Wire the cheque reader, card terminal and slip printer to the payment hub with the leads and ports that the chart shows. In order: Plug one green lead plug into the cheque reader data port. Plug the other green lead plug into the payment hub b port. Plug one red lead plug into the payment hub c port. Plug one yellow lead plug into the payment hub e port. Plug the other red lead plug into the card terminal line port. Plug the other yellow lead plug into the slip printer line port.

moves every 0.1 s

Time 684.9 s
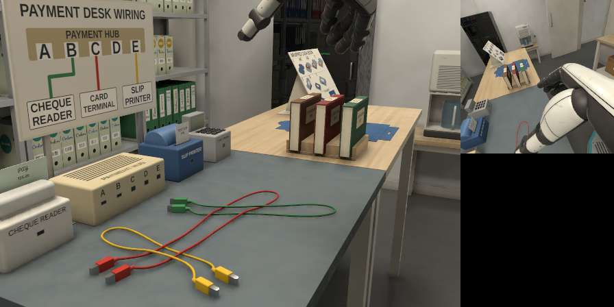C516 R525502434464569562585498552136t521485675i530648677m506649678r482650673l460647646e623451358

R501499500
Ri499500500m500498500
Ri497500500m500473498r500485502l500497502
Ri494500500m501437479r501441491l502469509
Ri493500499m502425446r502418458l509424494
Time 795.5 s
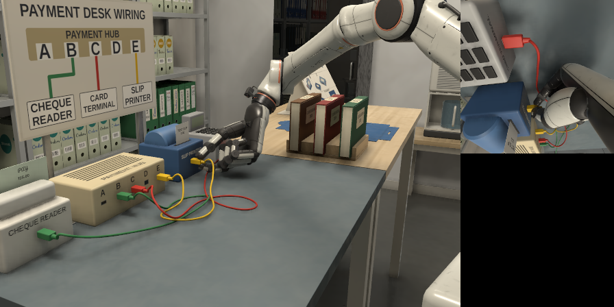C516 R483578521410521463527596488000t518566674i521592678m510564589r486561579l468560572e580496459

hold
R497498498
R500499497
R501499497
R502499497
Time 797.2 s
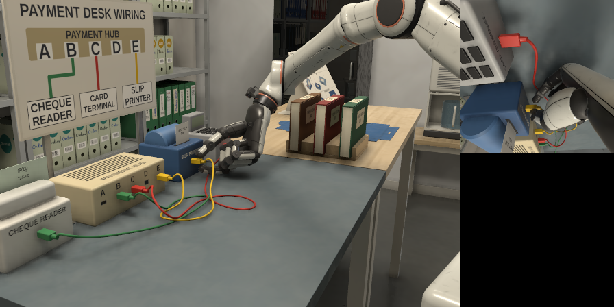C516 R484578520409520463526596488000t520561675i528597679m510564589r486561579l469560572e580494458

Ri501500500
Ri499502499
R502499499
R510498501
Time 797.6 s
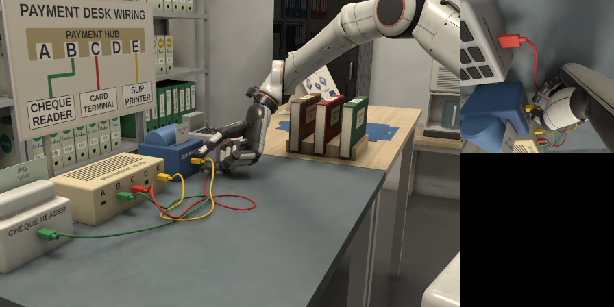C516 R484578520409520463526596488000t520561675i527598678m510564589r486561579l469560572e580494458

R517496503
R518490503i500501501
R515481501i501500501
R515469498502500499500i502500500
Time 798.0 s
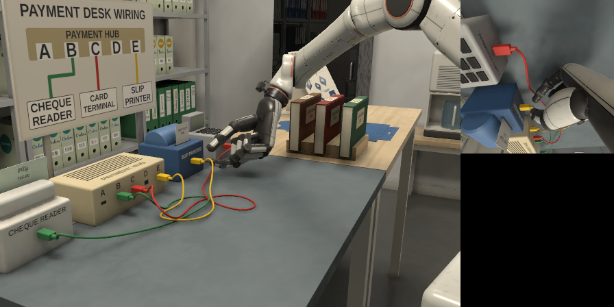C516 R491573521409520463526596488000t521561675i528599679m510564589r486561579l469560572e584491458

R517462494505499498500
R518467489510498496500
R518478485515498495500
R517484483517498495500
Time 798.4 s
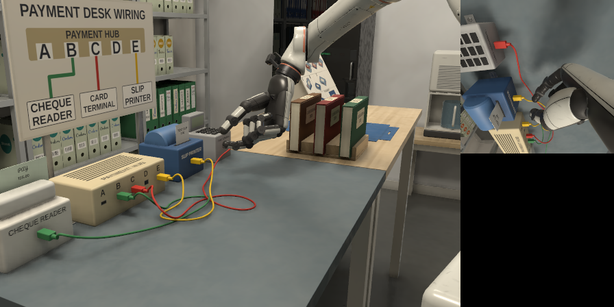C516 R499562517411531466531595506000t521562675i529599678m510564589r486561579l469560572e589476447

R518486483517498494500
R518487484517498493500
R517487484517498494500
R516487483517499494500
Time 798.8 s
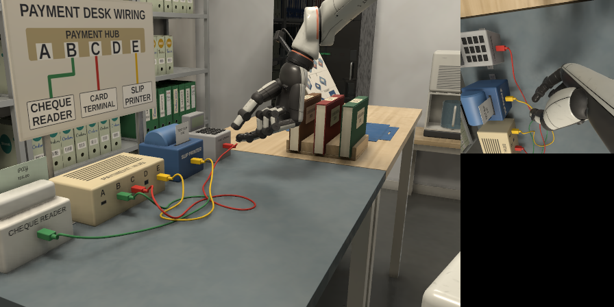C516 R507557511415545474537588530000t521562675i529599678m510564589r486561579l469560572e595463430

R517487483517499494500
R518486483517499494500
R517487483516498494500
R515489485515499494500
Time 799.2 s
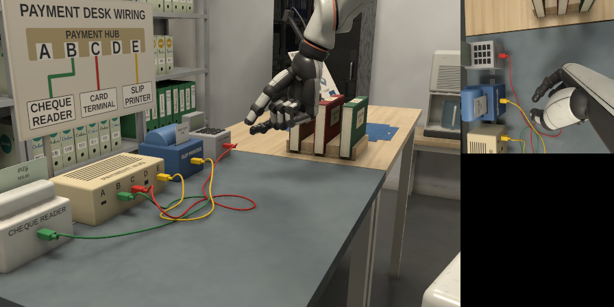C516 R514553505419557486543574551000t521562675i529599678m510564589r486561579l469560572e603454413

R512491488512499495500
R506495493506499497500
hold
R500500500500500500500
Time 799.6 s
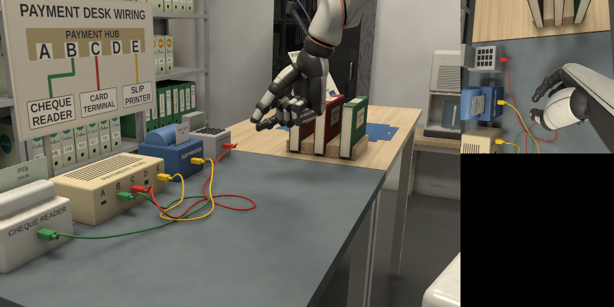C516 R517551503421561490545568558000t521562675i529599678m510564589r486561579l469560572e607452406

hold
hold
hold
hold
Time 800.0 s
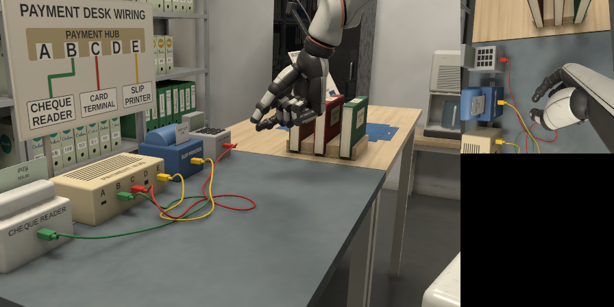C516 R517551503421561490545568558000t521562675i529599678m510564589r486561579l469560572e607452406

hold
hold
hold
hold
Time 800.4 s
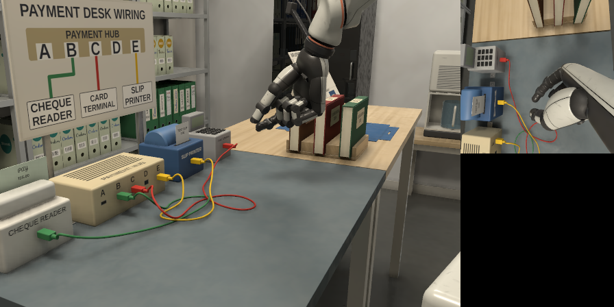C516 R517551503421561490545568558000t521562675i529599678m510564589r486561579l469560572e607452406

done
